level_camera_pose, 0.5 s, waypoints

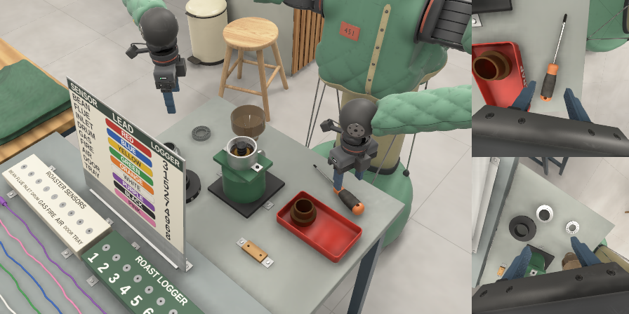R -205 768 949, 1 100 0, 2 0 100, 78. L 235 909 768, 0 100 0, 87 0 48, 56. Camera 989, -4 72 69, 100 5 0
R449692487501600500502500600078 L559727442500600500587500548056

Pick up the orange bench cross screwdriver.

R449692487500600500502500600078 L559737442500600500588500548056
